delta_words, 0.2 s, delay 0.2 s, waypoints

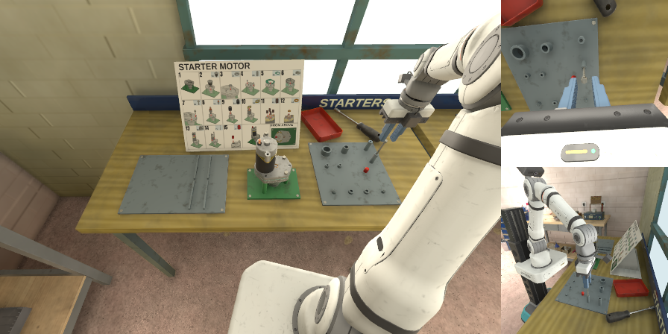R 426 481 494, 0 100 1, 100 0 0, 23. Camera 605, 0 79 62, 100 0 0

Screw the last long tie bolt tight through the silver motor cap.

R left 2 down 8 tipaway 0
